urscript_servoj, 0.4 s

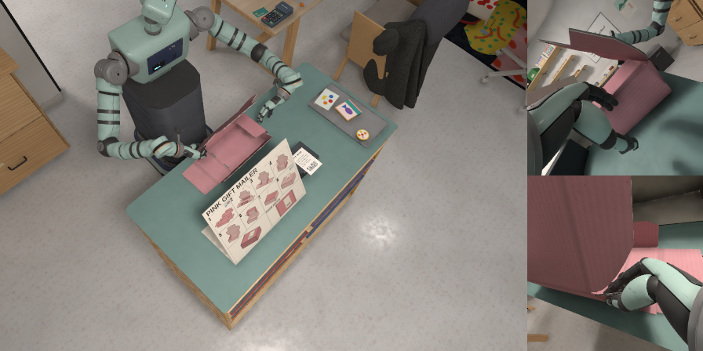R joints 41 44 -10 108 103 -86 86, 527 -132 878, -28 81 -51, 93 10 -35, 0, tips 8 34 104, 18 39 104, 1 50 105. L joints 58 43 -15 74 136 -96 -34, 598 164 882, 4 -45 -89, -7 89 -45, 59, tips 13 -3 104, 18 -75 105, 4 -75 105. Torso joints 152. Base. Camera 1256 -579 2239, -30 35 -89, 70 72 5
servoj([0.7083, 0.7702, -0.1736, 1.8922, 1.7956, -1.5029, 1.4999]) # right
rq_move(255) # right
set_thumb([0.008, 0.034, 0.104]) # right
set_index([0.018, 0.039, 0.104]) # right
set_middle([0.001, 0.050, 0.105]) # right
servoj([1.0202, 0.7460, -0.2638, 1.2890, 2.3676, -1.6815, -0.5937]) # left
rq_move(68) # left
set_thumb([0.013, -0.003, 0.104]) # left
set_index([0.018, -0.075, 0.105]) # left
set_middle([0.004, -0.075, 0.105]) # left
set_torso([0.152])
set_base([0.000, 0.000, 0.0000])

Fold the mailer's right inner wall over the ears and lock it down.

servoj([0.7141, 0.7745, -0.1798, 1.8892, 1.8005, -1.5099, 1.5091]) # right
rq_move(254) # right
set_thumb([0.027, 0.070, 0.080]) # right
set_index([0.015, 0.024, 0.095]) # right
set_middle([0.004, 0.032, 0.094]) # right
servoj([1.0197, 0.7594, -0.2670, 1.3081, 2.3378, -1.6380, -0.5379]) # left
rq_move(12) # left
set_thumb([0.013, 0.007, 0.104]) # left
set_index([0.018, -0.084, 0.105]) # left
set_middle([0.004, -0.086, 0.105]) # left
set_base([0.000, 0.000, 0.0004])
